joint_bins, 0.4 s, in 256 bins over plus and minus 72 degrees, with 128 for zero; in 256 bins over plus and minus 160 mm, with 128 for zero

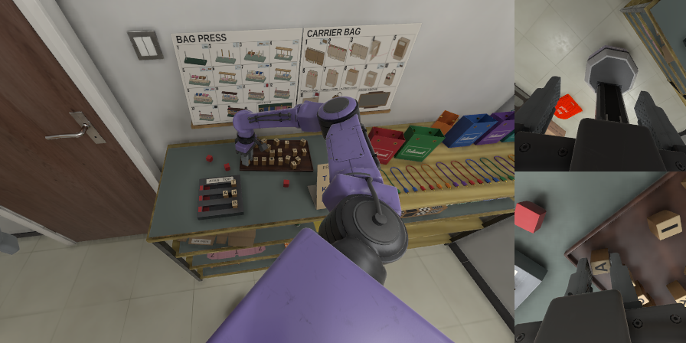R joints 95 61 59 76 -59 -77 19, 538 -447 45, 0 0 -100, 27 -96 0, 26. L joints 152 41 54 105 98 110 -166, 427 176 406, 0 0 -100, 0 -100 0, 94. Torso joints 776. Head -46 51. Camera 103 -55 686, 44 -45 -78, -72 -69 0

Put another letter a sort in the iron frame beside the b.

128 128 128 128 128 128 128 70 128 128 128 128 128 128 128 255 128 128 128
